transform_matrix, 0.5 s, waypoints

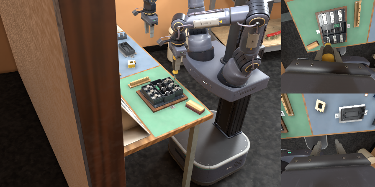R 339 -290 1028, 0 0 -100, 0 -100 0, 45. L 414 97 1063, 0 0 -100, -25 -97 0, 29. Base. Camera 1146 1092 1915, -36 -67 -64, -88 48 0
right matrix: 1.000 0.004 -0.001 0.339 0.004 -1.000 0.003 -0.290 -0.001 -0.003 -1.000 1.028; gripper: 0.045
left matrix: 0.968 -0.252 -0.003 0.414 -0.252 -0.968 0.004 0.097 -0.004 -0.003 -1.000 1.063; gripper: 0.029
base: 0.000 0.000 0.000

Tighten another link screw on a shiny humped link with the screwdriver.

left matrix: 0.254 -0.967 0.000 0.415 -0.967 -0.254 0.007 0.097 -0.007 -0.002 -1.000 1.060; gripper: 0.000
